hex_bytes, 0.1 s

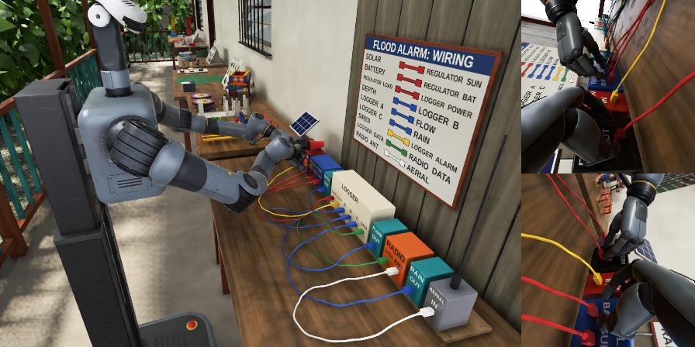R 173 596 1237, 65 75 15, -1 -19 98, 12, tips 15 27 123, 25 66 125, 6 44 69, -13 41 61. L 143 606 1388, 66 72 19, -45 19 87, 14, tips 15 -25 124, 25 -66 125, 6 -45 68, -13 -41 60. Base. Camera 1499, 0 45 89, 100 1 0

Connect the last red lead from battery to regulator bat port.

7C27507728197F7821DEE8008008007F97F38018008058168008008007EB7E879D800800800DC88008008008008008008008078178028028127FD800804
